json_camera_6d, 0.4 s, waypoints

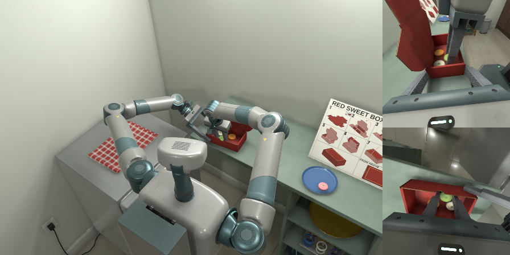R 158 56 1776, 21 54 82, -85 -31 43, 41. L 118 28 1810, 77 64 1, -51 63 -58, 103. Base. Camera 1316, -9 -71 -70
{"right": {"position": [0.158, 0.056, 1.776], "rotation": [-0.482, 0.785, -0.390, -0.850, -0.310, 0.426], "gripper": 0.041}, "left": {"position": [0.118, 0.028, 1.810], "rotation": [0.377, -0.444, -0.813, -0.512, 0.632, -0.582], "gripper": 0.103}, "base": [0.000, 0.000, 0.000]}

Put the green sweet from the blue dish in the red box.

{"right": {"position": [0.158, 0.058, 1.777], "rotation": [-0.480, 0.786, -0.390, -0.851, -0.310, 0.424], "gripper": 0.038}, "left": {"position": [0.117, 0.028, 1.810], "rotation": [0.375, -0.439, -0.817, -0.515, 0.634, -0.577], "gripper": 0.102}, "base": [0.000, 0.000, 0.000]}
